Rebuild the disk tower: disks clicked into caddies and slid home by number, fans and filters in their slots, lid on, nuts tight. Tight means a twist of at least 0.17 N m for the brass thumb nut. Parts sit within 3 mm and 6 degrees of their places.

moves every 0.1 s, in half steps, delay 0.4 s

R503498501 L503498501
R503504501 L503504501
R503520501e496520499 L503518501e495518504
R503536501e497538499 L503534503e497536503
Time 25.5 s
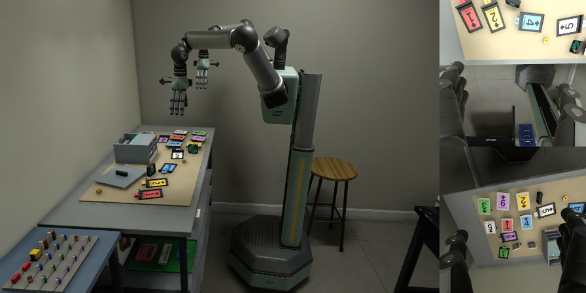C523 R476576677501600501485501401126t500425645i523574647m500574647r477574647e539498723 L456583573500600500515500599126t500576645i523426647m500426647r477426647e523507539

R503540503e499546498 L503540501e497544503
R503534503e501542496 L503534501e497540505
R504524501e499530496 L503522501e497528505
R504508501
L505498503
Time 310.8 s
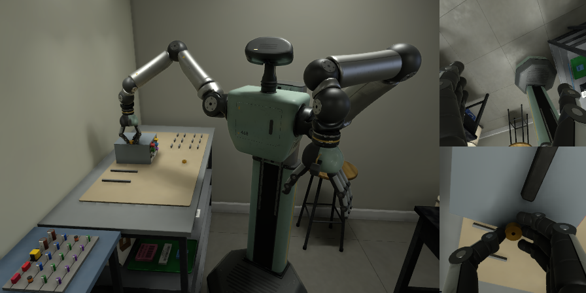C523 R384640606501600499596499528019t500482644i523514645m500519646r477513645e448526618 L559593402500600500417500555126t500576645i523426647m500426647r477426647e619517448

R507498502500612500500i500499500
R507498502500612500500m500493498
R507498502500614500500
R507498502500614500500t500507498m500492498
R506498500501614497500
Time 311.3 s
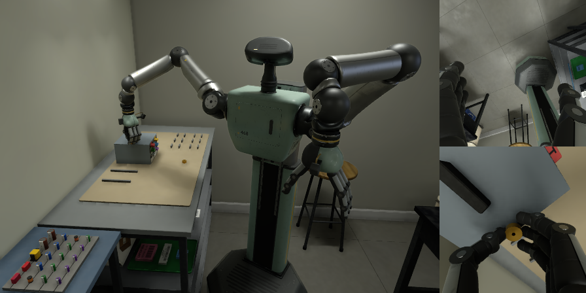C523 R384640606501600500570499428018t500482644i523514645m500519646r477513645e449533626 L559593402500600500417500555126t500576645i523426647m500426647r477426647e619517448

R506498500499614498500
R504500501500614500500m500490497r500499500e498514507
R504498501502614499500e499506503
R504498501502612499500e497498497
R502500499500614500500t500504498m500491498e497500499
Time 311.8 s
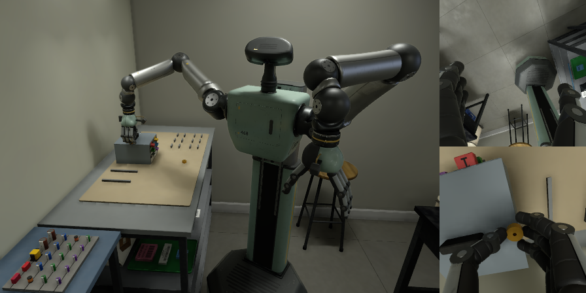C523 R384639606501600500471500404018t500484644i523513645m500520647r477513645e449541631 L559593402500600500417500555126t500576645i523426647m500426647r477426647e619517448

R503498501500614500500t500504499e497500499
R503498501500606500500m500490498r500501501e499498498
R503498501500566500500t500504499
R503498503500522500500
Rt500504499i500501501m500493498
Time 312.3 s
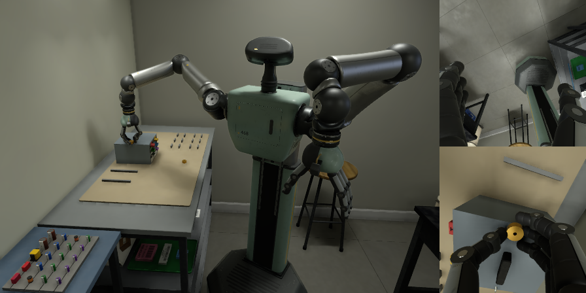C523 R384640606501600500402501480018t500484644i523513645m500520647r477512645e449543633 L559593402500600500417500555126t500576645i523426647m500426647r477426647e619517448

Rt500503499i500502501r500501500
Rt500502499i500501500m500495499
R503498501502496499500t500501500m500498500
R501496502503492501500t500500499i500499499m500501500
R500496500501492502500t500499500i500500499
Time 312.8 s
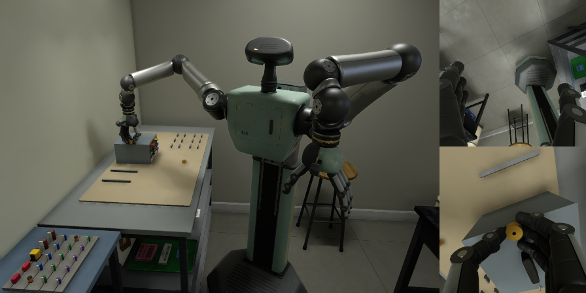C523 R384639606501600499405501530019t500483645i523514646m500519647r477513646e449543633 L559593402500600500417500555126t500576645i523426647m500426647r477426647e619517448

R502496499498490501500i500501500m500501500r500501500
R503496501500456500500t500499500i500502500m500501500r500502500
R503498501500416500500t500497500i500504501m500503500r500504500
R502498499500398500500t500494500i500507501m500505500r500507501
R502498499500394500500t500493500i500507501m500503499r500507501
R503496501500394500500t500496500m500501499
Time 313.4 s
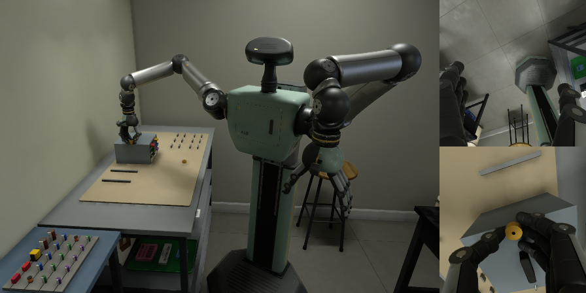C523 R384639606501600500403501524022t500481645i523514645m500521647r477514646e449542632 L559593402500600500417500555126t500576645i523426647m500426647r477426647e619517448

R503496501500396500500i500503501m500499499r500503500
R502498499500396500500r500502500
R503498501500396500500e499472475
R503498501500396500500i500501500
R502498499498394501500
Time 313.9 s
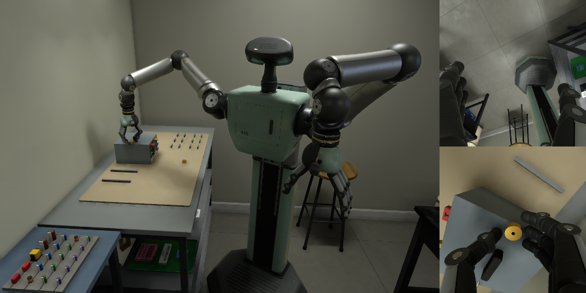C523 R384639606501600500421501439031t500475645i523521646m500524647r477521647e449536628 L559593402500600500417500555126t500576645i523426647m500426647r477426647e619517448

R502496499498396501500
R503498501500394500500
R503498501501396502500
R502498499500396500500
R502496499500396500500
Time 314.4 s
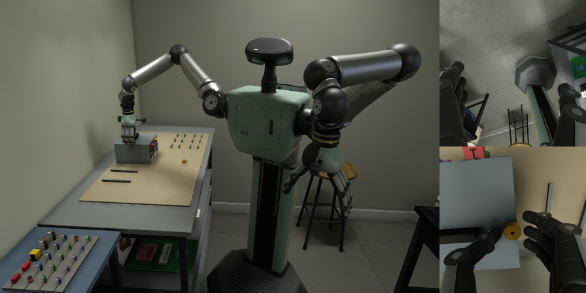C523 R384639606501600500507500400031t500475645i523523647m500523646r477523647e449529622 L559593402500600500417500555126t500576645i523426647m500426647r477426647e619517448

R503496501500394500500e494474462
R504498501500396500500
R503498501501404502500
R502498499500438500500
R502498499500478500500
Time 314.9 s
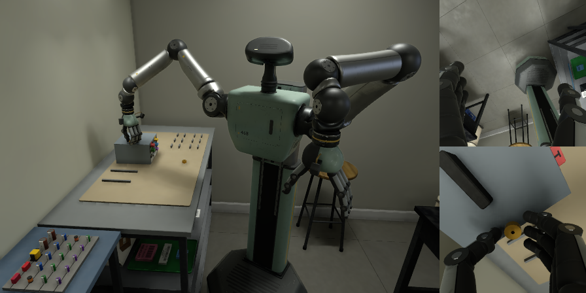C523 R384639606501600500588499452031t500475645i523523647m500523646r477523647e448523614 L559593402500600500417500555126t500576645i523426647m500426647r477426647e619517448

R503498501
hold
Rt500502500i500498500m500499500r500498500
R503500503498504501500t500505500i500495500m500495500r500495500
R503502503498506501500t500509500i500491500m500492500r500491500
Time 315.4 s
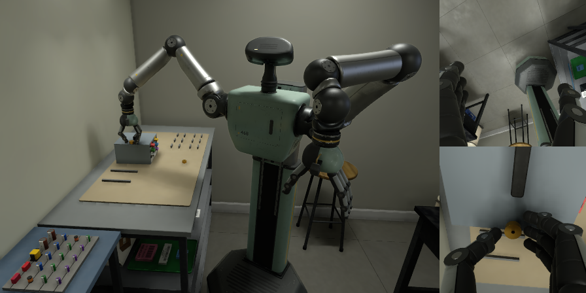C523 R384639606501600500599499516031t500475645i523523647m500523646r477523647e447519607 L559593402500600500417500555126t500576645i523426647m500426647r477426647e619517448

R501502504t500511500i500490500m500489500r500490500
Rt500505500i500495500m500495500r500495500
R501498502t500501500m500498500
R498500501t500512495i500496498m500491497r500495498
Rt500524488i500489495m500485494r500489495
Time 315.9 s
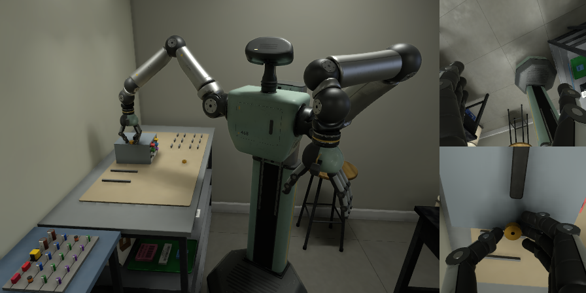C523 R384639606501600499599499514024t500478645i523519647m500520647r477519647e447519608 L559593402500600500417500555126t500576645i523426647m500426647r477426647e619517448

R498500501500506500500t500530483i500485493m500479491r500485493
R499498503500542500500t500527485i500489495m500478491r500489495
R503498503500582500500t500525486i500493497m500474490r500493497
R506498505500600500500t500522488m500472489
R508498504500602500500t500520489i500499500m500471489r500499500
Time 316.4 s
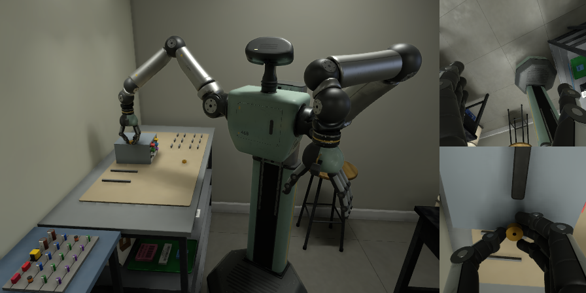C523 R383640606501600499599499514019t500484645i523510645m500521648r477510645e447520608 L559593402500600500417500555126t500576645i523426647m500426647r477426647e619517448

R508498504501604502500t500519490i500500501
R507498502501594502500
R507498502500560500500t500518492i500501501m500472490r500501501
R504498501t500517492
Rr500501501
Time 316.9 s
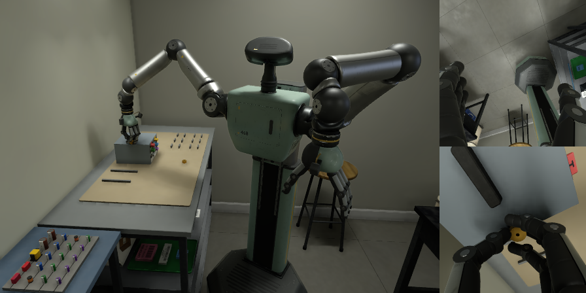C523 R383640607502600499585498447016t500489642i523499640m500523648r477498640e447524615 L559593402500600500417500555126t500576645i523426647m500426647r477426647e619517448

Rt500516493i500501501m500473490r500501501
R504498501501506502500t500514494i500502501m500474491r500502501
R504498501501538502500t500513494
R504498501502566499500t500512495i500502501m500475491r500502501e501510510
R504498501500550500500t500511495i500502501r500502501
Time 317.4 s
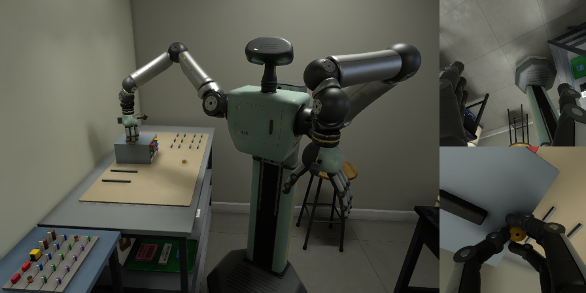C523 R383640608501600499552499415017t500489643i523500641m500523648r477499641e448527619 L559593402500600500417500555126t500576645i523426647m500426647r477426647e619517448

Rm500476492
Rt500511496r500502501
Rt500510496i500501501
R503498501502506499500m500477492
R503500501502534499500t500510496i500501500
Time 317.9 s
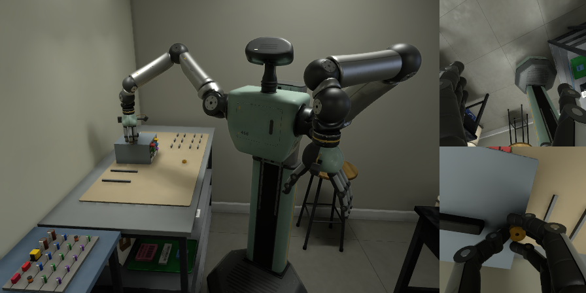C523 R384640607501600499522499402017t500488644i523502642m500523648r477501642e449529622 L559593402500600500417500555126t500576645i523426647m500426647r477426647e619517448

R504500501500564500500t500505498i500504501m500480493r500503501
R504500501499578503500t500502499m500482494r500504501
R505500503500576500500t500504498m500481493
R505500503500546500500t500507497i500501500m500480493r500501500
R503498503500516500500t500512495i500497499m500478492r500497499
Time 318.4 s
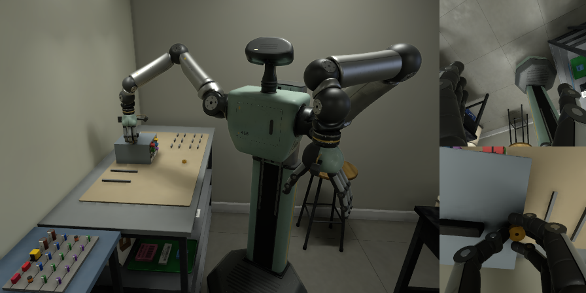C523 R384640607501600500510500400017t500487644i523503643m500523648r477503643e449529622 L559593402500600500417500555126t500576645i523426647m500426647r477426647e619517448

Rt500516493i500495498m500477491r500495498
Rt500517492i500495498m500476491r500495498
R501498504502506499500t500516493
R503498503502534499500t500514494i500499500r500499500
R504498501501562502500t500513494m500478492
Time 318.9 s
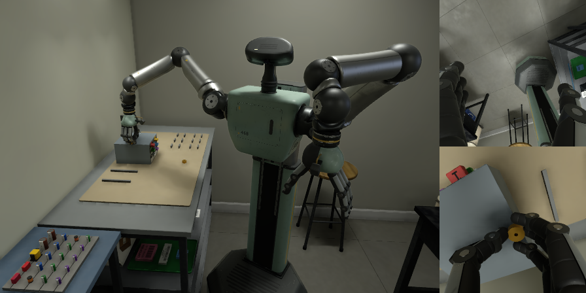C523 R385640607501600499461500408017t500486644i523506644m500521647r477506644e450533626 L559593402500600500417500555126t500576645i523426647m500426647r477426647e619517448

R504498501501576502500t500511495i500501501m500480493r500501501
R504498501500574500500t500511496
R503498501500548500500t500510496i500502501r500502501
Rt500509497m500479493
R505498503502504499500t500509497m500481494
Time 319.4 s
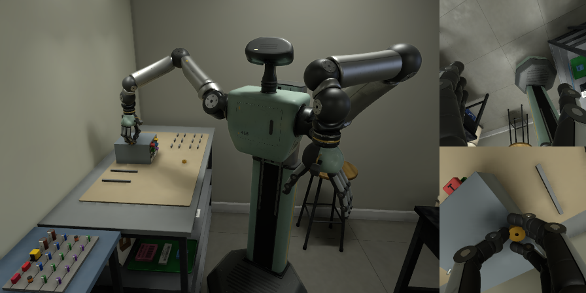C523 R385640607501600500440500420017t500487644i523502642m500522648r477502642e450535628 L559593402500600500417500555126t500576645i523426647m500426647r477426647e619517448

Rt500508497
Ri500501501r500501501
R503500503500506500500t500506498i500502501m500482494r500502501
R504498501500534500500
R504498499500562500500t500505498i500502500
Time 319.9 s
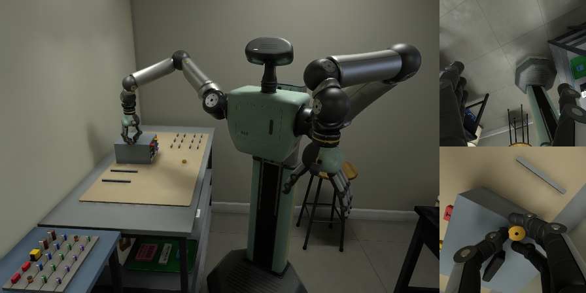C523 R385639607500600500416500446018t500487645i523504643m500522648r477503643e450537630 L559593402500600500417500555126t500576645i523426647m500426647r477426647e619517448

R504500499500578500500m500483494r500501500
R504500499500576500500m500483495r500501500
R505498503500548500500t500507497m500481493
R506498505500518500500t500508497i500499500m500480493r500499500
Rt500510496m500479493
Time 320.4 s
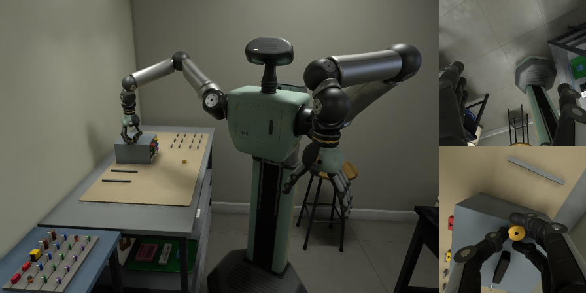C523 R385639606501600500405501468018t500486645i523505644m500522648r477505644e450539631 L559593402500600500417500555126t500576645i523426647m500426647r477426647e619517448

Ri500498500
R505498503500504500500
R505498503500532500500
R504498501499562498500t500509497m500482494
R504498499499576498500t500508497i500501500
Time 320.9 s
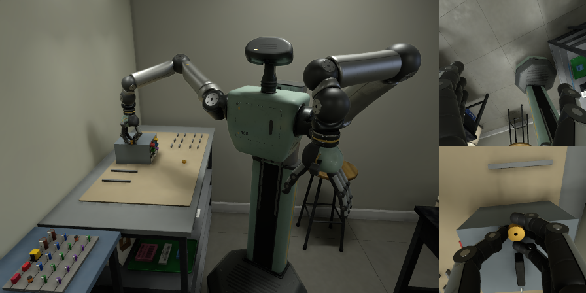C523 R385640606500600500400500504018t500486645i523506644m500521647r477505644e450542633 L559593402500600500417500555126t500576645i523426647m500426647r477426647e619517448

R503498497500574500500m500483494r500501500
R503498497500548500500t500507497
R503498495500518500500m500481494
Rt500508497
hold
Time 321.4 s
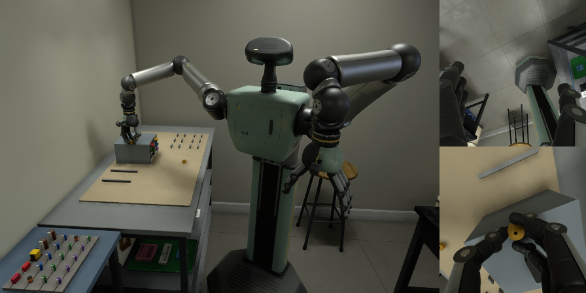C523 R385640606501600500409501541018t500486645i523504644m500521648r477505644e450545634 L559593402500600500417500555126t500576645i523426647m500426647r477426647e619517448

Rt500507498i500499500m500485495
R501498496498494501500t500502499i500499500m500495499
R499498498498490501500t500499500i500501500m500501500
R497498499r500501500
R497498499t500499500i500502500m500501500r500502500
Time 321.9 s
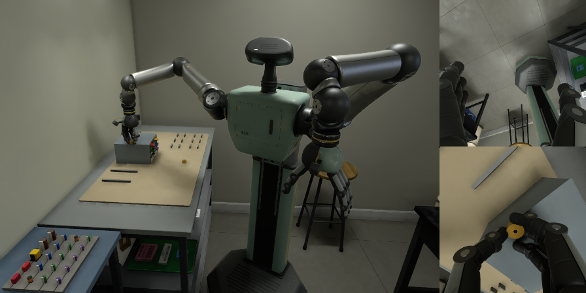C523 R385640606501600501420500561017t500486645i523505644m500520648r477505644e449546634 L559593402500600500417500555126t500576645i523426647m500426647r477426647e618517448

R496496499i500502500
R496494501500492500500t500498499i500504500m500503499r500504500
R498494501500456500500t500495499i500511501m500506499r500510501
R500496500498418501500t500492498i500514502m500507499r500514502e500476487
R503498501498402501500i500513502m500504500r500512502
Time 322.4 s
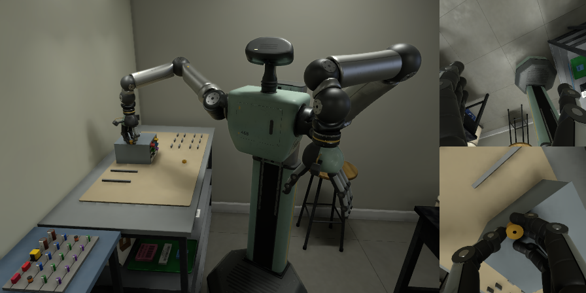C523 R384639606501600500418501558021t500483646i523506644m500522648r477506644e449546634 L559593402500600500417500555126t500576645i523426647m500426647r477426647e618517448

R504498501501402502500t500496500m500500499r500508502
R502496499501400502500t500499500m500498500r500504501
R502496499500400500500i500502501m500497500
R503498501500400500500t500501500m500497500
R503498501500400500500m500497500r500501500
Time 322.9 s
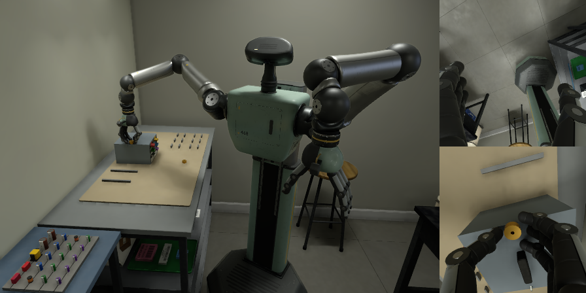C523 R384639606501600500401501511034t500476645i523518646m500528647r477518646e449542632 L559593402500600500417500555126t500576645i523426647m500426647r477426647e619517448

R503498501500400500500
R503498501500408500500m500498500
R503498501500442500500
hold
hold
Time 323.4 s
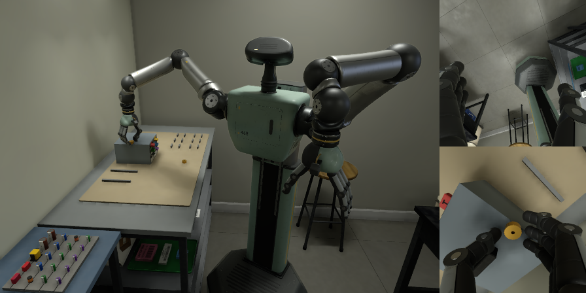C523 R384639606501600500433500426032t500475645i523523647m500525647r477522647e449535628 L559593402500600500417500555126t500576645i523426647m500426647r477426647e619517448

hold
R504500501500502500500t500503500i500496500m500497500r500496500
R506502500500504500500t500506500i500493500m500493500r500493500
Rt500509500i500489500m500490500r500489500
R505498503t500510500i500494500m500495500r500494500
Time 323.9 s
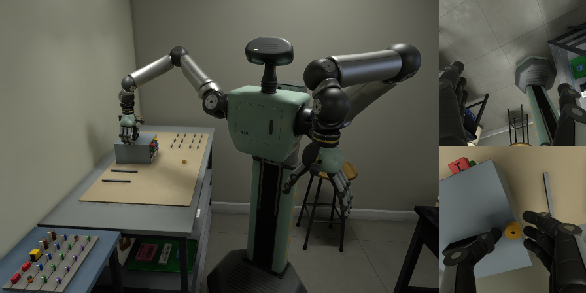C523 R384639606501600500472500404030t500475645i523523647m500523647r477523647e449532625 L559593402500600500417500555126t500576645i523426647m500426647r477426647e619517448

Rt500504501i500494500m500501500r500494500
R504498507t500504499i500497499m500494498r500497499
Rt500515492i500491496m500486495r500491496
R506498505500508500500t500526485i500486493m500480493r500486493
R508498504500544500500m500479492
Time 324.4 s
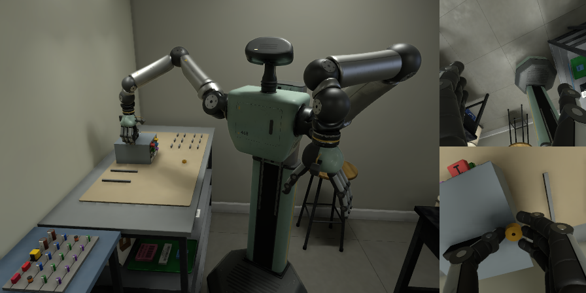C523 R384640606501600500470500405019t500482645i523514647m500519648r477514647e449533625 L559593402500600500417500555126t500576645i523426647m500426647r477426647e619517448

R507498502500580500500t500523487i500491496m500476491r500491496
R506498498500596500500t500521489i500496499m500473491r500496499
R505496496502592499500m500472490
R503496497503560501500t500519490m500471490
R501498502503524501500t500518491
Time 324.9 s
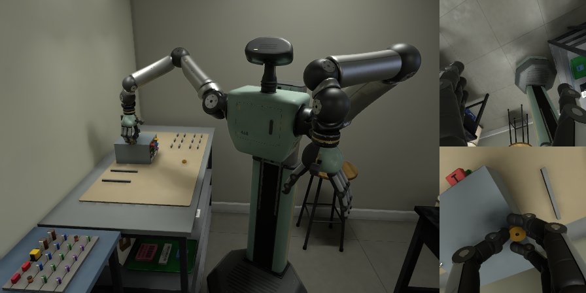C523 R385640607501600499449500414017t500488642i523500641m500523648r477500641e450534627 L559593402500600500417500555126t500576645i523426647m500426647r477426647e619517448

Rt500515493i500501501r500501501
R498498507t500514494m500472490
Rt500510496m500480494
R498498507500496500500t500504499m500493499
R495498506500492500500t500500499i500500499m500501500r500500499
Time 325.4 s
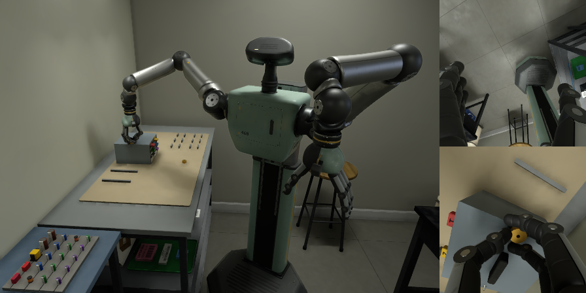C523 R386640606501600500413500452015t500490642i523498640m500524648r477498640e450538631 L559593402500600500417500555126t500576645i523426647m500426647r477426647e619517448

Rt500500499
R493498504t500500499i500501500m500501500r500501500
R494498502t500500499i500502500m500500499r500502500
R496492499t500499499i500504500m500503499r500504500
R496476499t500494500i500512503m500505499r500512503
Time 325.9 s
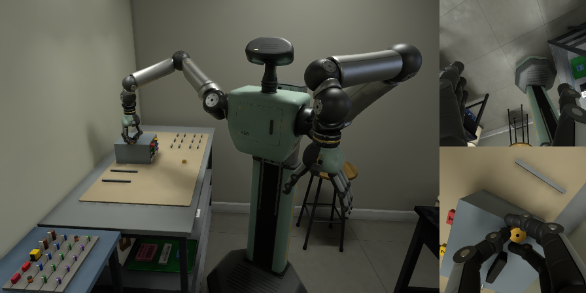C523 R385639606501600499414501449019t500488643i523498641m500525649r477498641e450538630 L559593402500600500417500555126t500576645i523426647m500426647r477426647e619517448

R497458499t500488501i500521505m500506499r500521505
R502450499t500484501i500523505m500506499r500523505e511472488
R504452501t500489502i500518504m500503499r500518504
R504468501t500494501i500511502m500500499r500511502
Rm500498500
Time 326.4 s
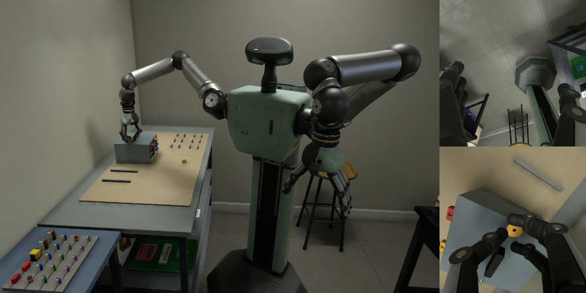C523 R384636606501600499414501449027t500483643i523505642m500528648r477505642e450537630 L559593402500600500417500555126t500576645i523426647m500426647r477426647e618517448

Ri500503500m500497499r500503500
Rm500497500
Rm500497500 B499500500
B493505500
B481513500
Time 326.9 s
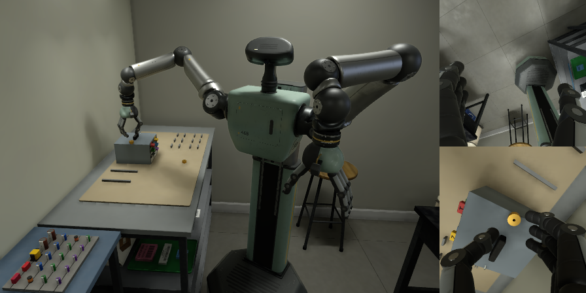C523 R384628606501600500414501449042t500471645i523526647m500531647r477526647e452533628 L559593402500600500417500555126t500576645i523426647m500426647r477426647e619517448

B468521500
B459527500
B454531499
B455530499
B461525500
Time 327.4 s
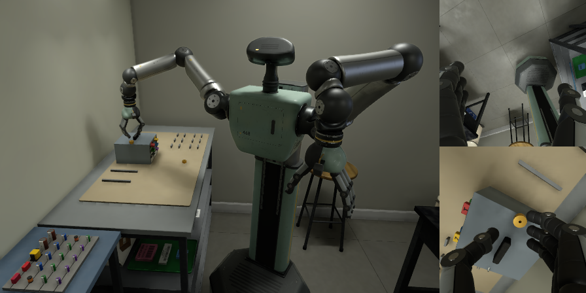C523 R389630608502600500414501449039t500471645i523527646m500528647r477527646e456533630 L563593404501600500417501555126t500576645i523426647m500426647r477426647e623517450

B472518500
B485510500
hold
hold
hold
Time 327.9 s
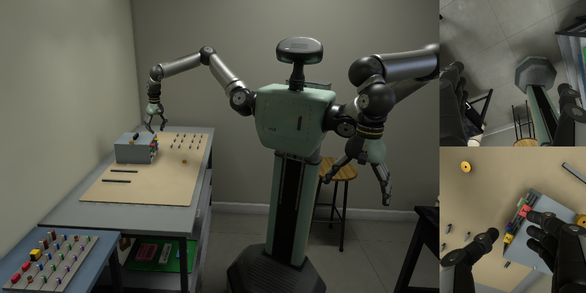C523 R417628620500600499414500449039t500471645i523527646m500528647r477527646e482533641 L591593416499600500417500555126t500576645i523426647m500426647r477426647e648517461

hold
hold
R508494504501500502500
hold
hold
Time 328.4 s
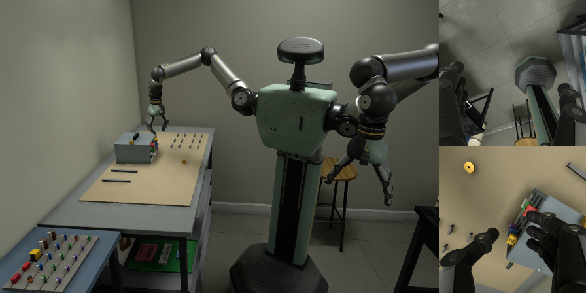C523 R417629620501600500414501449039t500471645i523527646m500528647r477527646e486533642 L591593416500600500417500555126t500576645i523426647m500426647r477426647e652517462

hold
hold
R520514498500486500500
R541534491500468500500
R560552485500452500500
